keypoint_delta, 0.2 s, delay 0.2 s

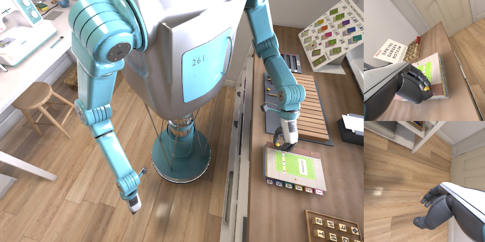R -240 845 122, -49 84 24, 40 46 -79, 40, tips 15 19 125, 21 74 125, 4 75 126. L 406 653 310, 1 100 1, -25 -1 97, 10, tips 16 -34 124, 23 -59 125, 6 -61 125. Base. Camera 1464, 0 84 55, 100 0 0

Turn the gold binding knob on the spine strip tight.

R500500500497498504501502496t500499500i500500501m500500500 L503500501516501487479501512t499491497i499504498m500505498 B500500500
